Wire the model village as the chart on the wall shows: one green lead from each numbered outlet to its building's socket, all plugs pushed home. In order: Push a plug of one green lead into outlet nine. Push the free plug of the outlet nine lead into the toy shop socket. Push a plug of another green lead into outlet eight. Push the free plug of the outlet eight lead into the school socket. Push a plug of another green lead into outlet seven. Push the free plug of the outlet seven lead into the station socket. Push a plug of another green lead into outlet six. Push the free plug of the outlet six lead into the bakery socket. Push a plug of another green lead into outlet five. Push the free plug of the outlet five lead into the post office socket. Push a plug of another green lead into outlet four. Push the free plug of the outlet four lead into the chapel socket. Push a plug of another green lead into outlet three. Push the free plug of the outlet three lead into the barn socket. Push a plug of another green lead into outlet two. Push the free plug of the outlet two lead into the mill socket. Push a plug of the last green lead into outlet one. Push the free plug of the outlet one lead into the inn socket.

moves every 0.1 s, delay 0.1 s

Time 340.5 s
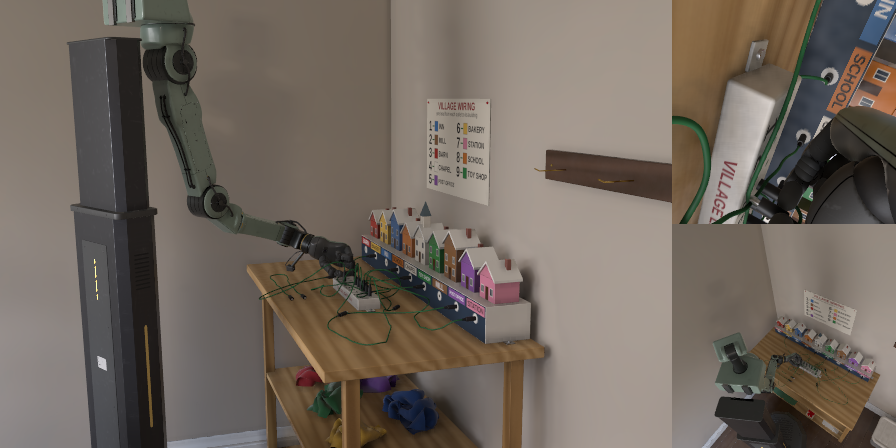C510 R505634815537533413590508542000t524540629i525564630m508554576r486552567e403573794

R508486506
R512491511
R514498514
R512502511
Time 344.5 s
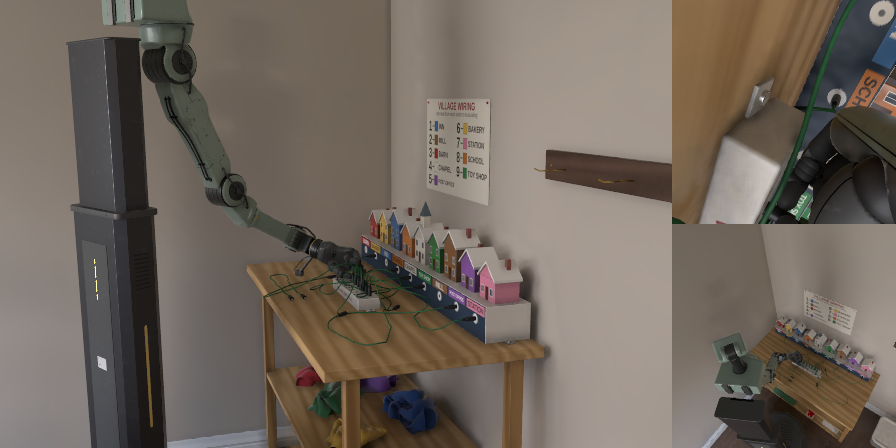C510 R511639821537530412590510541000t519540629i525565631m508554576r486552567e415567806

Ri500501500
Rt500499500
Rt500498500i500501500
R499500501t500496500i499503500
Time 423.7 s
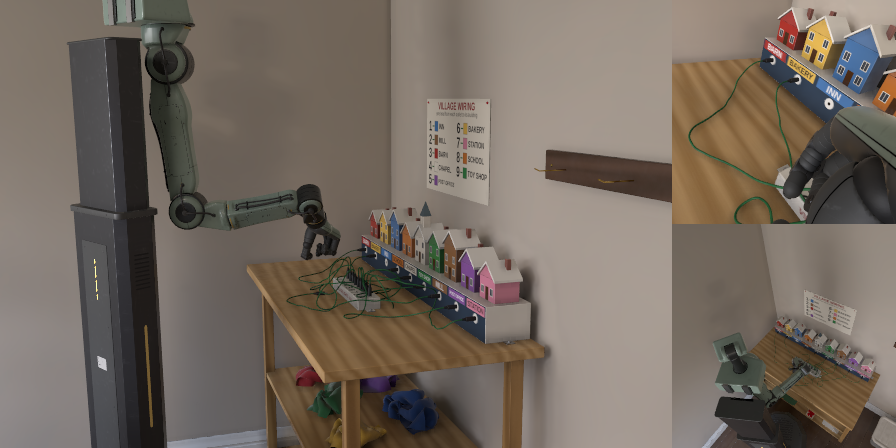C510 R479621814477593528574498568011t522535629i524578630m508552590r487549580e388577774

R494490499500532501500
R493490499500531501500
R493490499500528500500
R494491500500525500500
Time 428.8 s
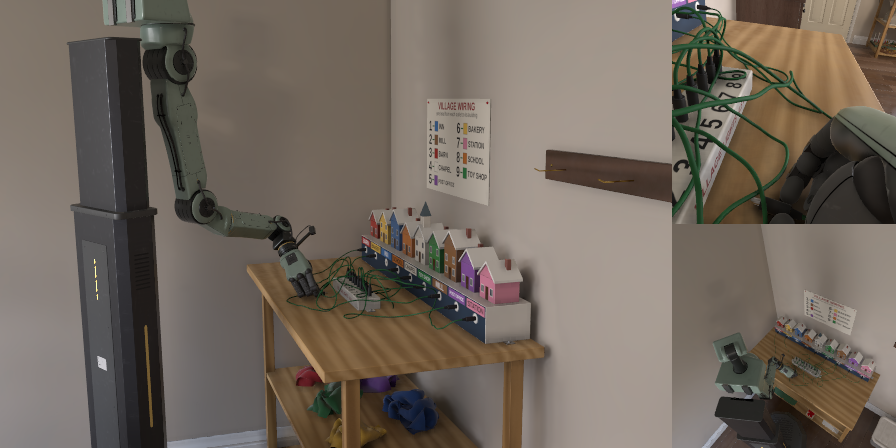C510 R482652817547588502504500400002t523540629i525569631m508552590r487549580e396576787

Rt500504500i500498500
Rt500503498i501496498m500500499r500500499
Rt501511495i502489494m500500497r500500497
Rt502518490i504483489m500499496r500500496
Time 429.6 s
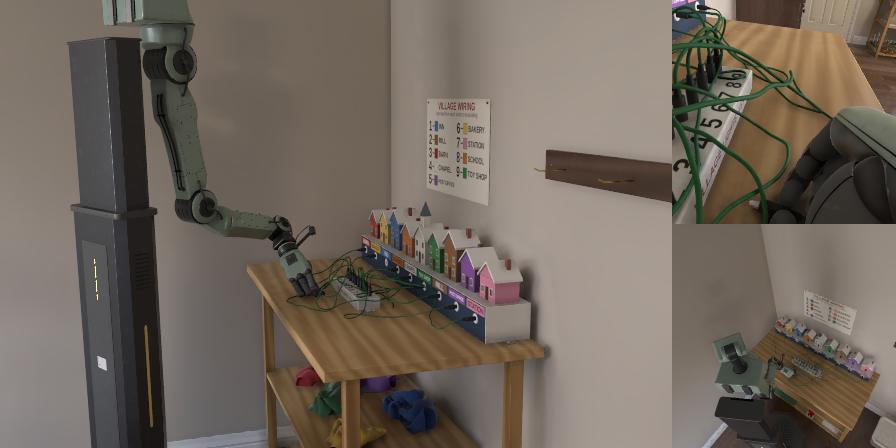C510 R482652817547588502504500400000t523542628i525566631m508552584r487549575e396576787

Rt502519490i504482489m500500496r500501497
R498501500t502520489i503481488m500500496r500501497
R493500499m500500496r500501497
R483498499i504481488m500501497r500501497
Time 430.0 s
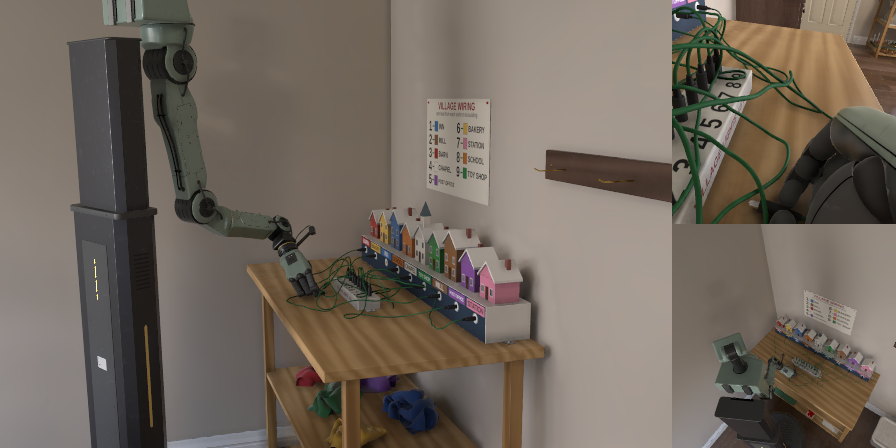C510 R482652817547588502504500400000t523542629i525566631m508552579r487550571e395576786

R473494499
R470479499t502518490i503482489m500502498r500501498
R474465501501500501500t502520489i504481488r500501498
R493459514504499503500i504481487
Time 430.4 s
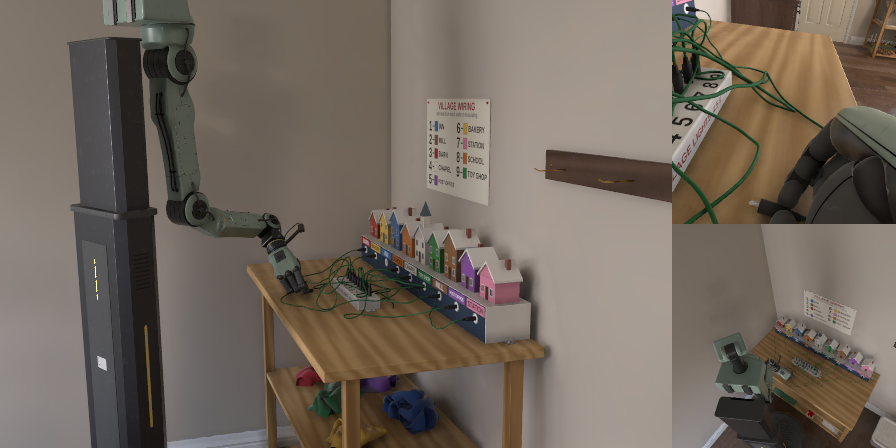C510 R470646817547588502504500400000t523542629i525566631m508554576r487551568e388577779

R514460529507498506500
R527465538510497507500
R533472541511496507500t502519489i504482488
R536478541511496506500
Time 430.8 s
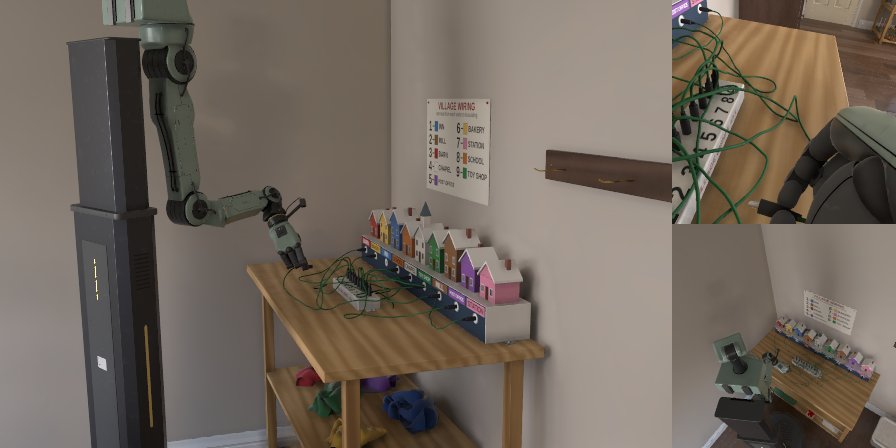C510 R476630830539591515507513401000t523543629i525566631m508554575r487551567e395576787

R537482541512496505500t502520488i504481487
R539487540513496505500
R542490539514496504500
R545494537514496503500
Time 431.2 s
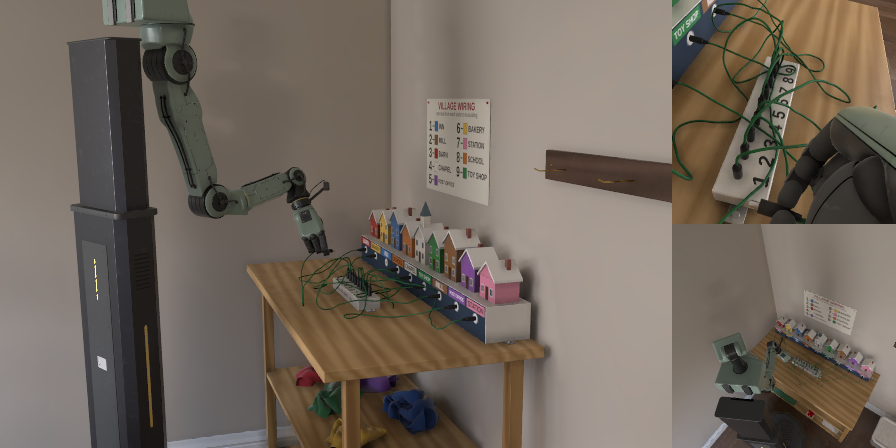C510 R493623849530589534511532406000t523543629i525566631m508554575r487551567e410571799

R546498536514497502500
R547503533515497501500
R547507530515498500500
R544510524514499499500
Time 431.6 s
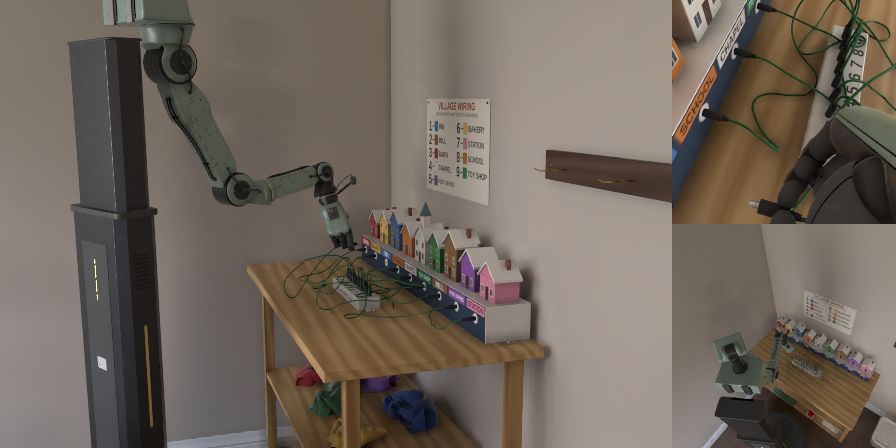C510 R514623865526581553514552416000t523543629i525566631m508554575r487551567e426562807

R538511518512500499500
R525508511508500499500
R513503504505500499500
R504501501
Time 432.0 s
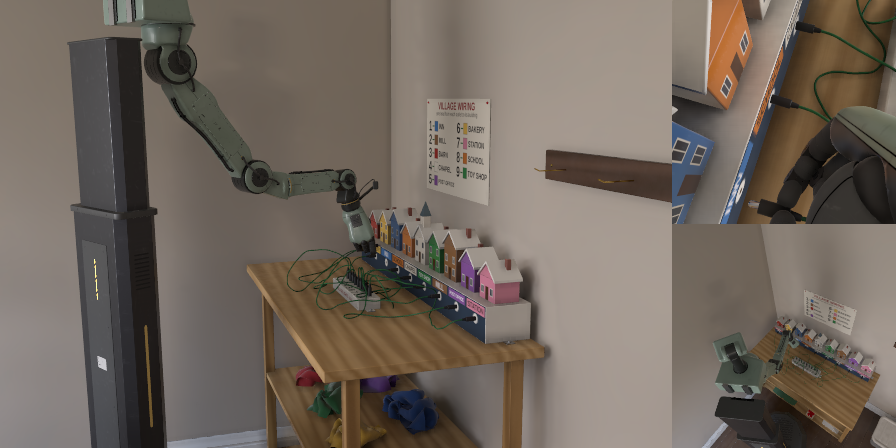C510 R529626873526571565515564424000t523543629i525566631m508554575r487551567e435556810

Rt502519490i504482489
Rt502515492i503486491m500500499r500501499
Rt501510495i502490494
R500501500
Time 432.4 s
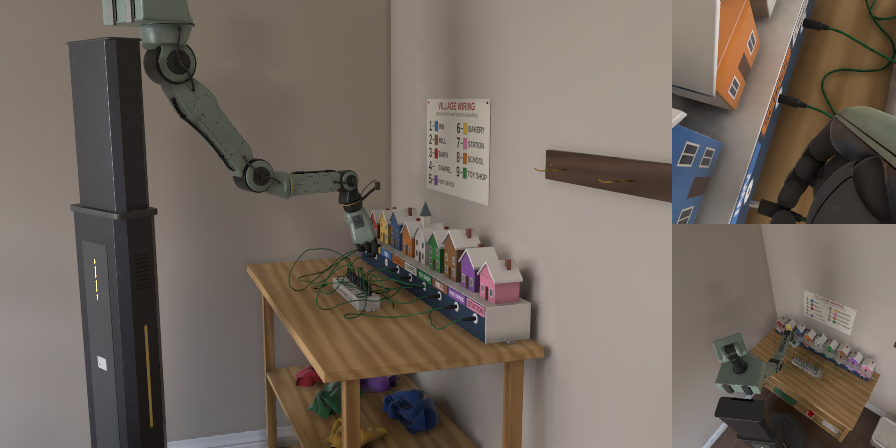C510 R529626873526570566515565425000t523543629i525566631m508554575r487552566e435556810

Rm500500501r500500501
hold
R500501500
R500501500
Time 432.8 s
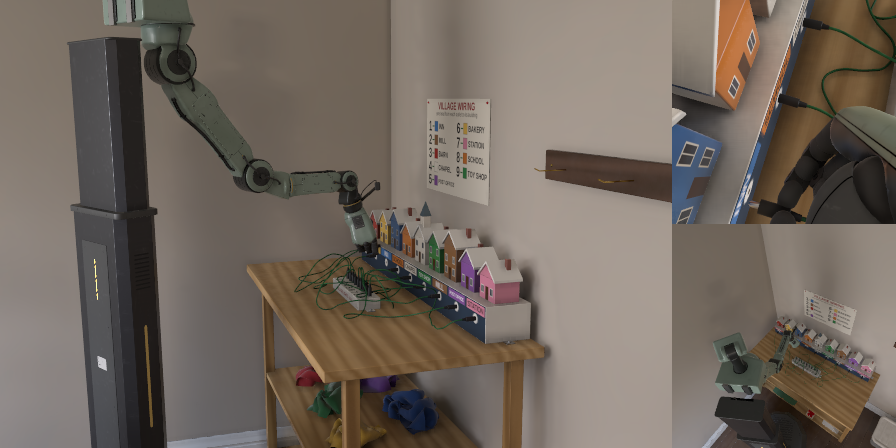C510 R529626873526570566515565425000t522542629i525566631m508554575r487552567e435556810

hold
hold
hold
hold
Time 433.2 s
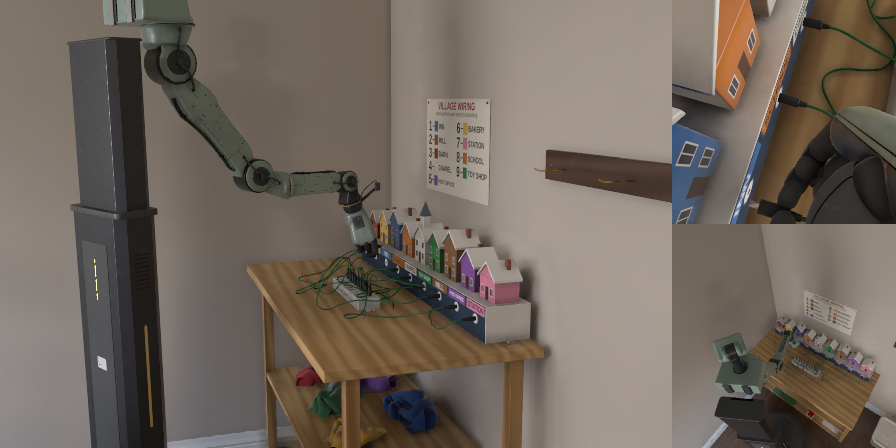C510 R529627873526570566515564425000t522542629i525566631m508554575r487552567e435556810

R500501500
R500506500e500506500
R500513500e500515500
R500521500e500520500
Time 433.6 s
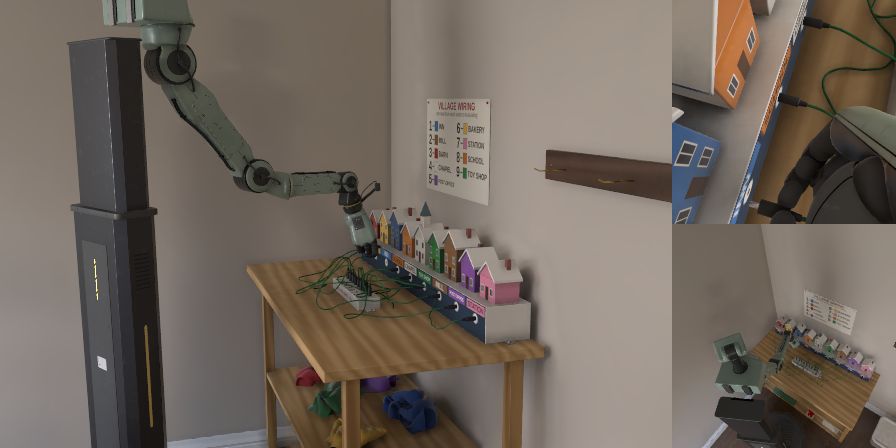C510 R529629873526570566515564425000t522542629i525566631m508554575r487552567e435559810

R500524500e500521500
R500524500e500520500
R500520500e500520500
R500513500e499520499
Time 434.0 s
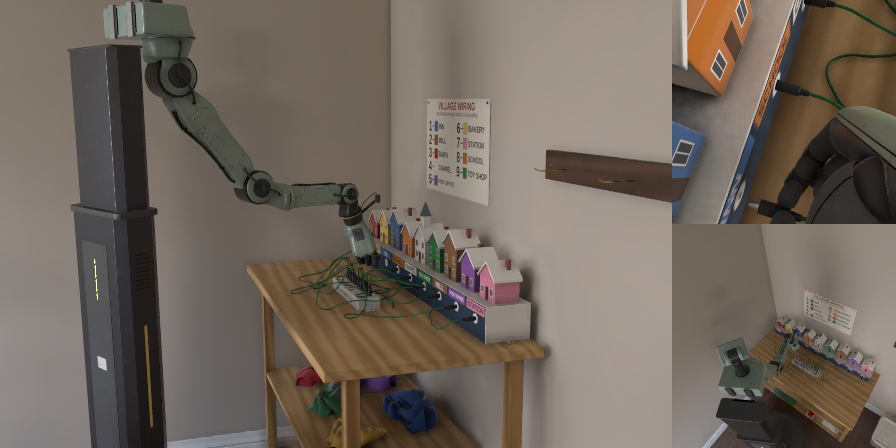C510 R529639873526571566515564425000t522542629i525566631m508554575r487552567e436568810

hold
hold
hold
hold
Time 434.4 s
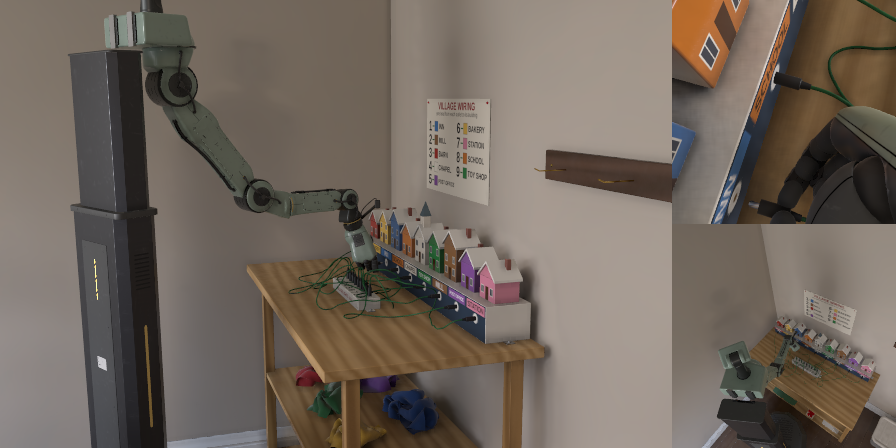C510 R529641873526570566515565425000t522542629i525566631m508554575r487552567e435571810

hold
R503500501500502500500
R505500502500503500500
R505499502
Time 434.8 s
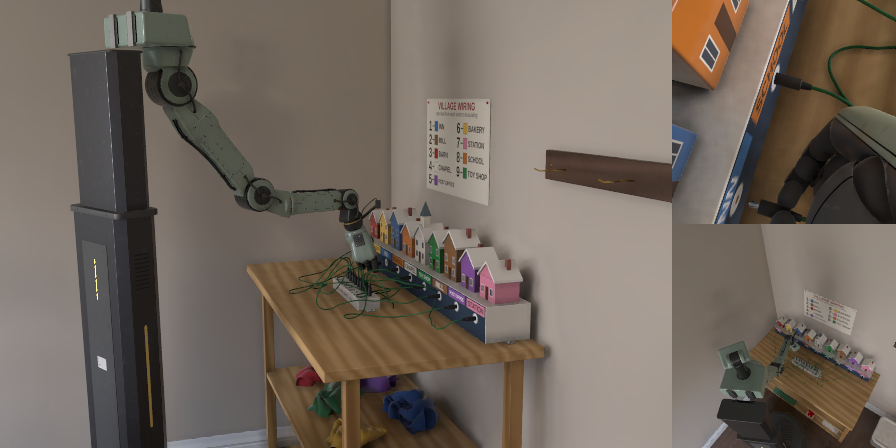C510 R531641873528570565513565425000t522542629i525566631m508554575r487552567e436570811

R505500501
R505500501
R505500501
R504500501
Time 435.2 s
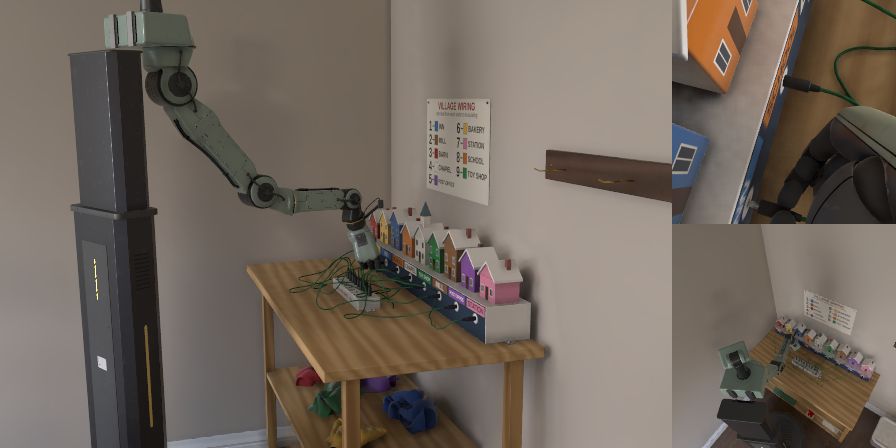C510 R533641874528570565513565425000t522542629i525566631m508554575r487552567e439568812

R504499501
R506499502t502512494i503489493
R507498503t502514493i503487492
R509497504t503516492i503485491
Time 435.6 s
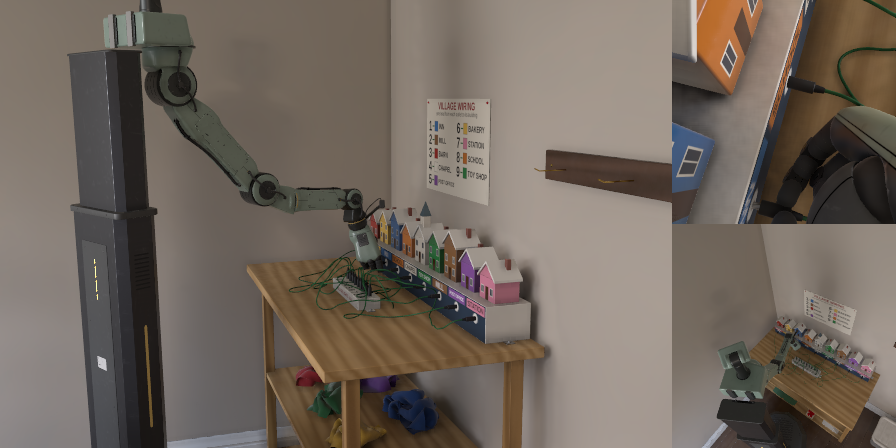C510 R534641874528571565513564425000t521543629i527566632m508554575r487552567e440566813

R510496505t504517491i501483489
R510497504t506519490i504481488
R512497504t506520489i504480487
R510497504
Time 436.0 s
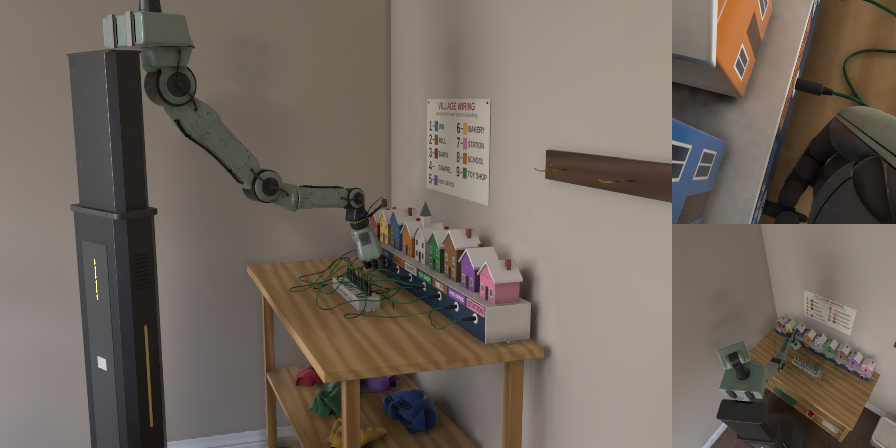C510 R536641875528571565513564425000t519543628i525566632m508554575r487552567e443564814

Rt505519490
hold
hold
R503497502t503510495i502489494
R500497501t501500500i500499500
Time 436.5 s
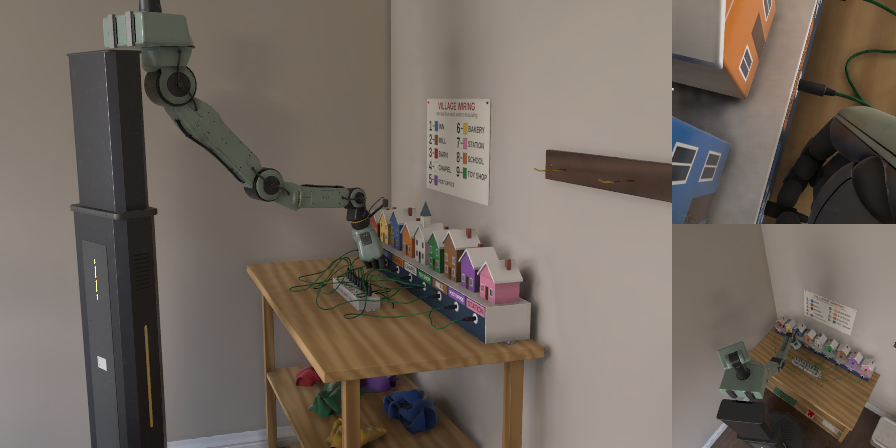C510 R536641875528571565513564425000t519544628i525567632m508554575r487552567e442564814

R499498501t500499500i499500500
R500498501t500499500i499501500
Rt500499500i500501499
R499499502t500498500
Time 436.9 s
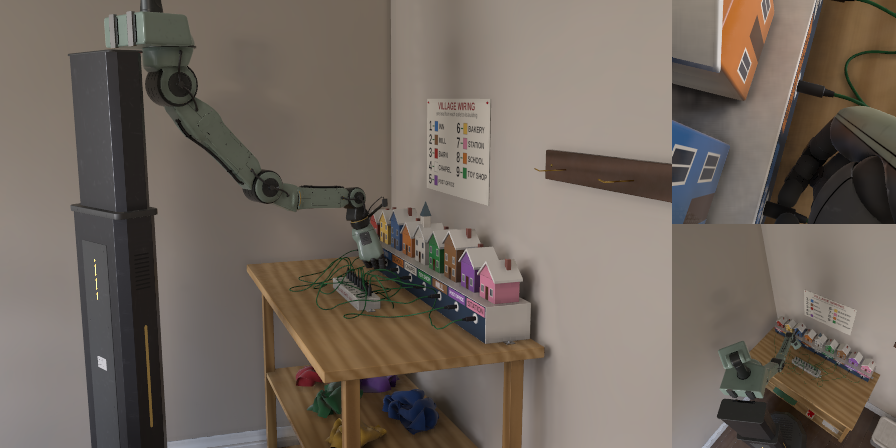C510 R536640874528570565513565425000t519542628i524569633m508554575r487552567e442565813

R498498500t500495500i500504499m500500501r500500501
R497495496t502492500i499510498m500499506r500498505
R494486490t502491500i498513497m500499507r500499506
R489479485t502494500i498507499m500500507r500499506
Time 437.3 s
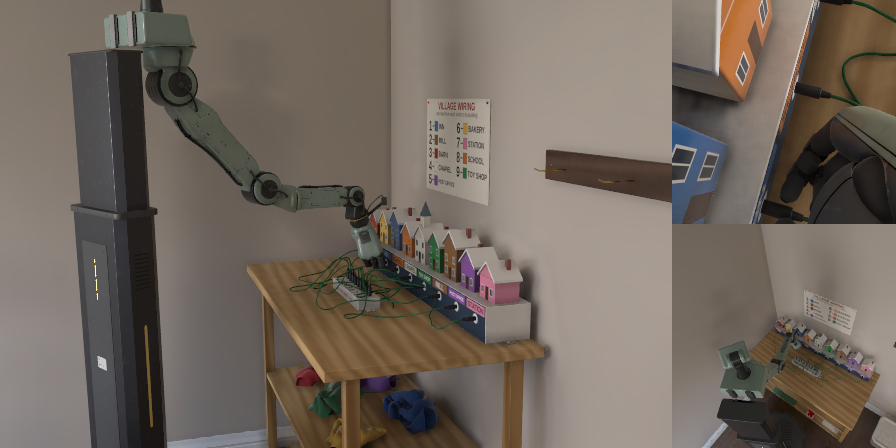C510 R534637873528570565513564425012t521535628i524578630m508553581r487551571e439568811

R482475486t501498500i499501500m500500507r500499506
R474476489t501501500i500498501m500499506r500498505
R469477491m500499505r500498505
R462479491
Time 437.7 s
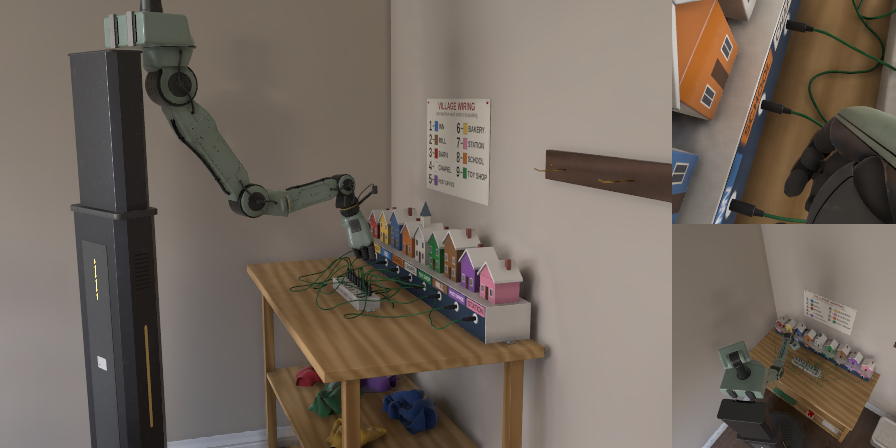C510 R523626867528570565513564425014t522533628i523579631m508553588r487549578e429576805

R456482491
R450483490
R445482490
R443482490
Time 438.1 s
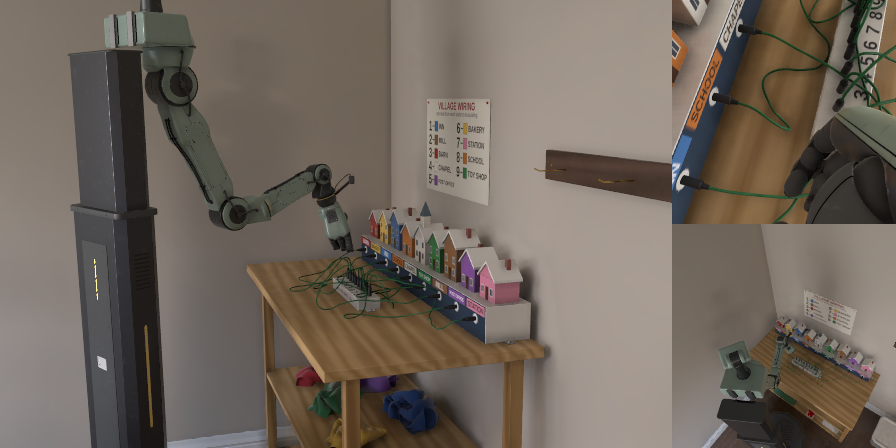C510 R502618863529570565513564425014t522533628i523579631m508552589r487548580e414585798

R443482489
R447484490
R454486492
R468490494
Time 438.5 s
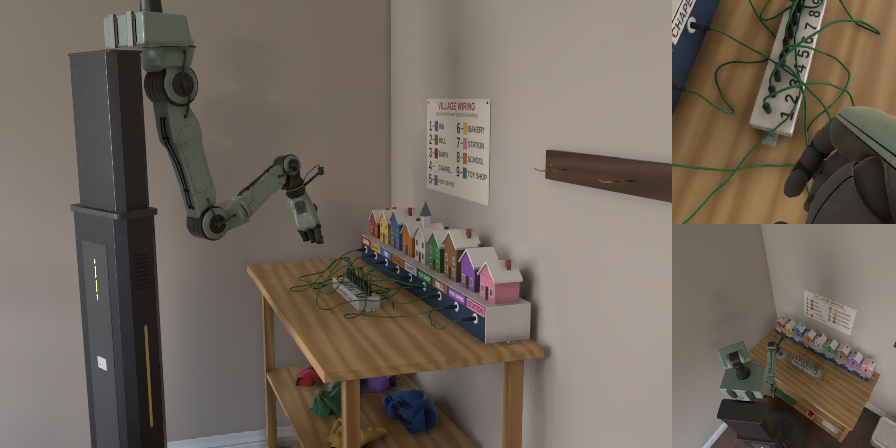C510 R479610859529570565513564425014t522533628i523579631m508552589r487548580e400589790

R483495497
R493499499
R498500500
hold
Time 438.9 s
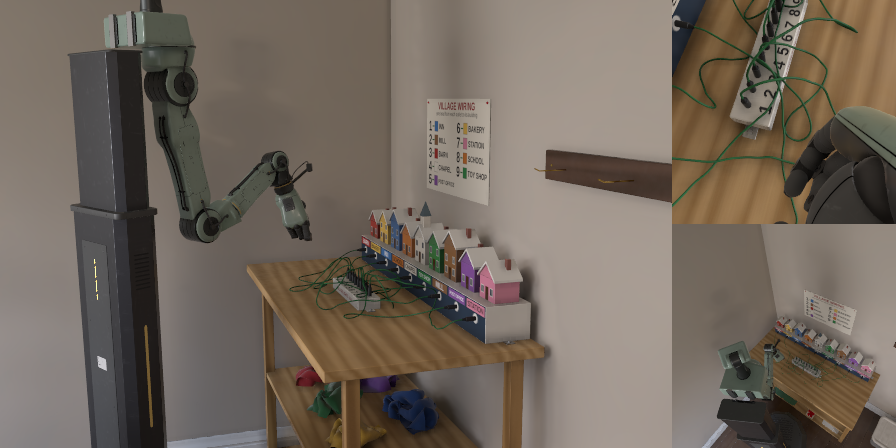C510 R474609859528570565513564425014t522533628i523579631m508552589r487548580e398590789

hold
hold
hold
hold
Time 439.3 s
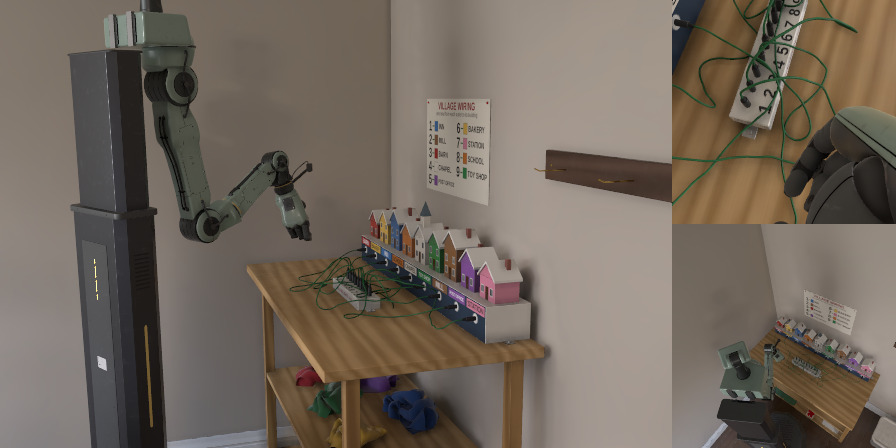C510 R474609859528570565513565425014t522533628i523579631m508552589r487548580e398590789

hold
hold
hold
hold
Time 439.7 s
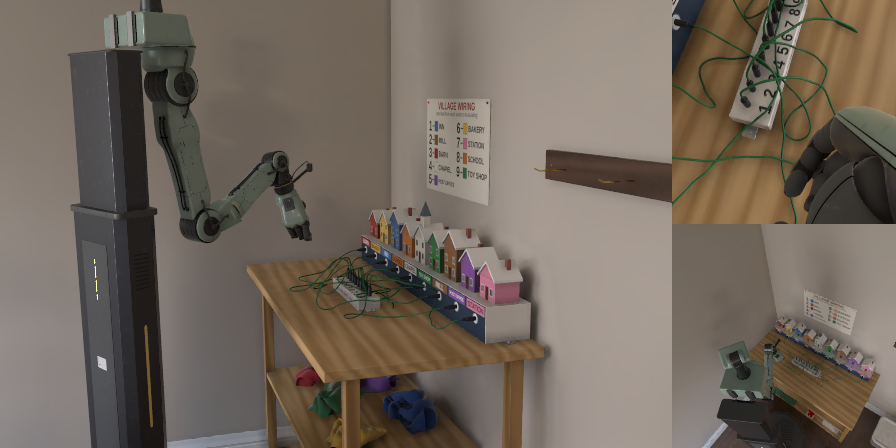C510 R474609859528570565513565425014t522533628i523579631m508552589r487548580e398590789

done
